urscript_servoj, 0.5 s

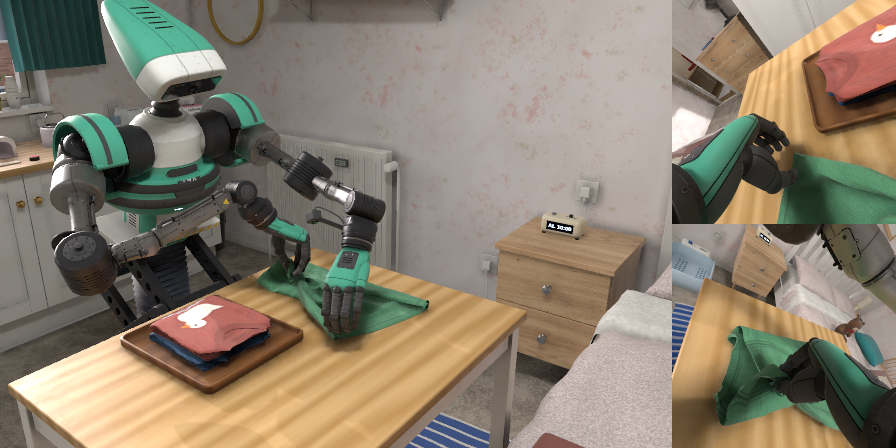R joints 68 32 -66 119 53 -72 16, 438 44 50, 5 -2 -100, 49 87 1, 0, tips 16 41 125, 22 54 127, 3 49 126, -13 47 121, -28 50 110. L joints 83 -1 -52 40 74 -68 -42, 663 -63 44, -2 -1 -100, -34 94 -1, 37, tips 15 -21 125, 21 -72 126, 4 -72 126, -13 -73 121, -28 -75 109. Torso joints 171. Base. Camera 1339 -851 604, -61 71 -33, 76 65 -2
servoj([1.1812, 0.5602, -1.1449, 2.0855, 0.9178, -1.2541, 0.2807]) # right
rq_move(255) # right
set_thumb([0.016, 0.041, 0.125]) # right
set_index([0.022, 0.054, 0.127]) # right
set_middle([0.003, 0.049, 0.126]) # right
set_ring([-0.013, 0.047, 0.121]) # right
set_little([-0.028, 0.050, 0.110]) # right
servoj([1.4512, -0.0109, -0.9163, 0.6959, 1.2881, -1.1934, -0.7330]) # left
rq_move(158) # left
set_thumb([0.015, -0.021, 0.125]) # left
set_index([0.021, -0.072, 0.126]) # left
set_middle([0.004, -0.072, 0.126]) # left
set_ring([-0.013, -0.073, 0.121]) # left
set_little([-0.028, -0.075, 0.109]) # left
set_torso([0.171])
set_base([0.000, 0.000, 0.0000])

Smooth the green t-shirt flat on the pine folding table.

set_thumb([0.021, 0.083, 0.099]) # right
set_index([0.019, 0.028, 0.113]) # right
set_middle([0.005, 0.035, 0.118]) # right
set_little([-0.028, 0.049, 0.110]) # right
servoj([1.4771, -0.0458, -1.0178, 0.5585, 1.4371, -1.1418, -0.8842]) # left
rq_move(157) # left
set_index([0.021, -0.073, 0.126]) # left
set_base([0.000, 0.000, -0.0001])
